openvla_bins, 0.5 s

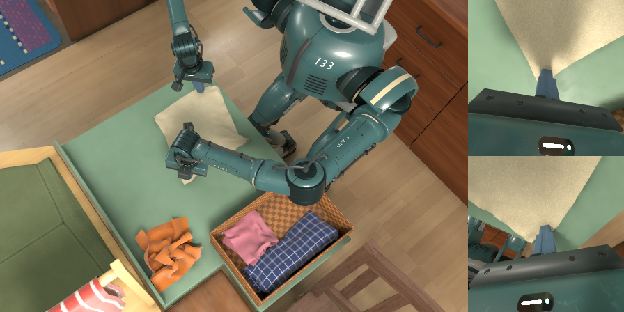R -105 -210 1412, 13 42 90, -96 -16 21, 0. L -129 51 1291, -7 37 92, 97 22 -2, 0. Base. Camera 1212, 4 -42 -91

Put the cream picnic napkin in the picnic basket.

129 125 129 128 128 128 0 128 128 128 128 128 128 0 128 128 128
